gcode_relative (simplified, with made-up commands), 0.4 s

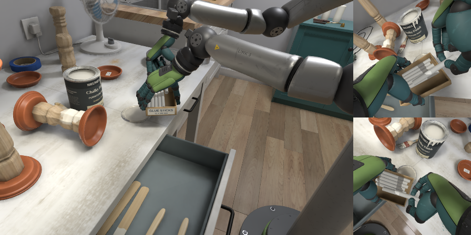R 680 -146 240, -36 34 -87, 93 2 -37, 0, tips 17 35 106, 19 55 108, 6 45 63, -10 42 56, -22 42 51. L 689 -59 213, -4 -15 -99, -100 -7 5, 86, tips 15 4 125, 22 -97 126, 4 -96 125, -12 -96 122, -28 -98 105. Camera 673 542 586, -5 -81 -58, -100 1 8

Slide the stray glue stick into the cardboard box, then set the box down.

T1 G91 G1 X-1.4 Y28.0 Z-17.5 A-0.5 B0.1 C0.0 S0.0
T2 G91 G1 X0.0 Y-0.1 Z0.0 A0.0 B0.0 C0.0 S71.1
T2 M100 (thumb) 1.1 0.8 0.1
